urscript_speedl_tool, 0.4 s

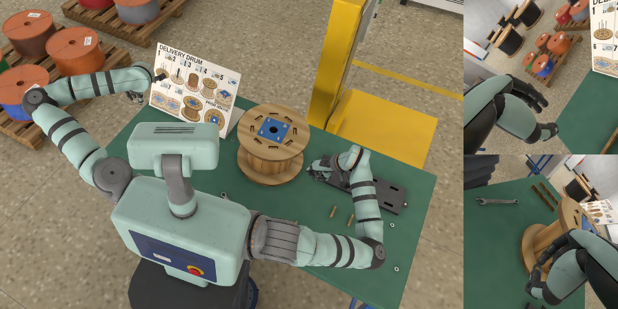R 285 1121 680, -1 100 0, -87 -1 50, 4, tips 15 26 91, 15 49 92, 5 37 57. L -350 941 902, 0 100 0, 72 0 -69, 27, tips 13 -20 104, 18 -59 105, 3 -59 105. Base. Camera 1289, -1 82 57, 100 1 0

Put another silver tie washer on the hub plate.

speedl(in_tool([-0.035, 0.067, -0.048, 0.00, 0.00, 0.00]), a=5) # right
rq_move(252) # right
set_thumb([0.000, 0.000, 0.000]) # right
set_index([0.000, 0.000, 0.000]) # right
set_middle([0.000, 0.000, 0.000]) # right
speedl(in_tool([-0.001, -0.001, 0.000, 0.00, 0.00, 0.00]), a=5) # left
rq_move(171) # left
set_thumb([0.000, 0.000, 0.000]) # left
set_index([0.000, 0.000, 0.000]) # left
set_middle([0.000, 0.000, 0.000]) # left
set_base([0.000, 0.000, 0.000])
